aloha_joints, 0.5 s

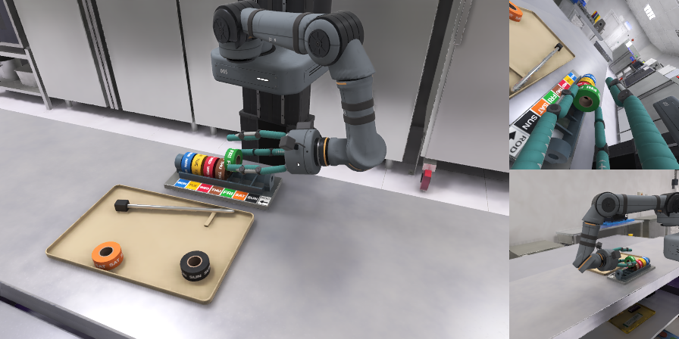R joints -25 -49 78 85 -65 114 -136, 367 159 104, 20 -96 -20, 5 -19 98, 65. Torso joints 876. Base. Camera 991 624 592, -68 -46 -57, -54 84 -3
[-0.443, -0.854, 1.365, 1.483, -1.133, 1.998, -2.374, 0.51, 0.876, 0.000, 0.000, 0.000]

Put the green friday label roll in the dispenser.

[-0.468, -0.821, 1.467, 1.400, -1.119, 1.962, -2.353, 0.48, 0.876, 0.000, 0.000, 0.000]
